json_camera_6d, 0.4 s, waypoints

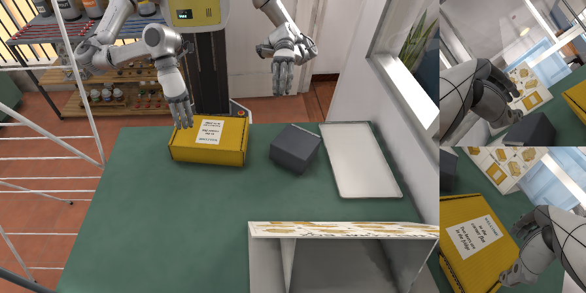R -111 -100 834, 7 68 73, 30 69 -67, 75, tips 11 6 133, 24 97 136, 7 97 135, -12 97 131. L 182 -173 825, -4 100 7, 14 -6 99, 22, tips 15 -31 134, 25 -70 135, 7 -70 135, -11 -70 131. Base. Camera 690, -7 -66 -75
{"right": {"position": [-0.111, -0.100, 0.834], "rotation": [0.952, -0.265, 0.153, 0.298, 0.685, -0.665], "gripper": 0.075, "thumb": [0.011, 0.006, 0.133], "index": [0.024, 0.097, 0.136], "middle": [0.007, 0.097, 0.135], "ring": [-0.012, 0.097, 0.131]}, "left": {"position": [0.182, -0.173, 0.825], "rotation": [-0.989, -0.054, 0.140, 0.143, -0.062, 0.988], "gripper": 0.022, "thumb": [0.015, -0.031, 0.134], "index": [0.025, -0.070, 0.135], "middle": [0.007, -0.070, 0.135], "ring": [-0.011, -0.070, 0.131]}, "base": [0.000, 0.000, 0.000]}

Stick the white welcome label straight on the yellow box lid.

{"right": {"position": [-0.163, -0.151, 0.853], "rotation": [0.985, -0.159, 0.068, 0.149, 0.584, -0.798], "gripper": 0.075, "thumb": [0.011, 0.007, 0.134], "index": [0.024, 0.096, 0.136], "middle": [0.007, 0.097, 0.136], "ring": [-0.012, 0.097, 0.131]}, "left": {"position": [0.181, -0.180, 0.820], "rotation": [-0.989, -0.054, 0.140, 0.143, -0.062, 0.988], "gripper": 0.050, "thumb": [0.013, -0.017, 0.134], "index": [0.025, -0.085, 0.135], "middle": [0.007, -0.085, 0.135], "ring": [-0.011, -0.086, 0.131]}, "base": [0.001, 0.000, 0.000]}
